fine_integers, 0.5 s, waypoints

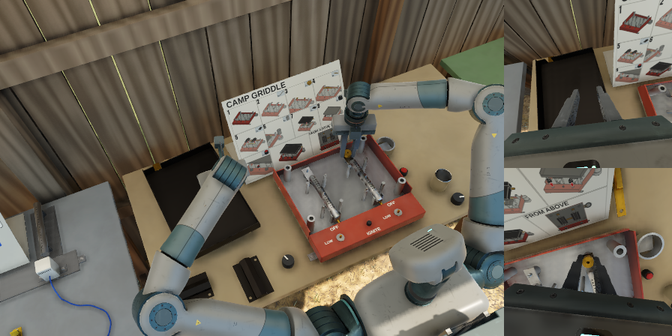R 565 -107 71, -1 1 -100, -39 -92 0, 24. L 567 338 194, 58 0 -82, 0 -100 0, 41. Base. Camera -149 462 1239, 55 -18 -82, -37 -93 -5
56543,-10667,7101,-30770,6176,187,2433,56660,33841,19405,-29917,43,-9481,4084,0,0,0

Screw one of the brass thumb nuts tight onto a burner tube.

56825,-10511,7125,-22558,21890,-15,1934,56685,33873,19397,-29928,40,-9487,4084,1,-2,0
